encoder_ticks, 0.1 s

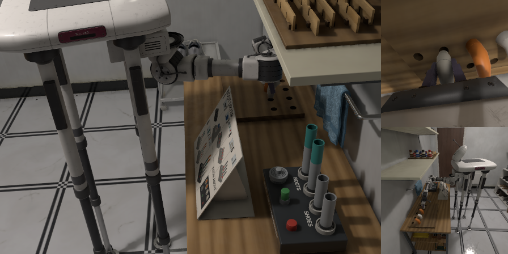R joints 31 93 -102 110 74 -78 94, 720 169 84, 23 -5 -97, 20 98 0, 33. Torso joints 668. Base. Camera 47 -1393 1091, 15 80 -58, 97 -23 -7
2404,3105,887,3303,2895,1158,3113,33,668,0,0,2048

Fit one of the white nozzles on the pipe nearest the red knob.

2438,3159,944,3337,2962,1127,3097,24,666,0,0,2048
